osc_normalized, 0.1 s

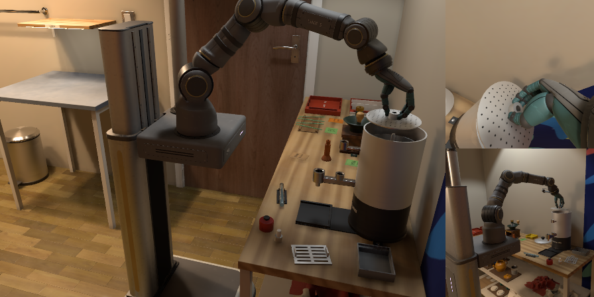R 623 -69 330, 0 0 -100, 97 -25 0, 15, tips 13 25 104, 20 52 105, 5 54 106. Base. Camera 500 -1077 661, -28 86 -42, 95 31 -1

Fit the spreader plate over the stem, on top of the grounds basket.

[0.001, -0.003, -0.018, 0.000, 0.000, 0.000, 1.00, 0.000, 0.000, 0.000, 0.000, 0.000, 0.000, 0.000, 0.000, 0.000, 0.000, 0.000, 0.000]
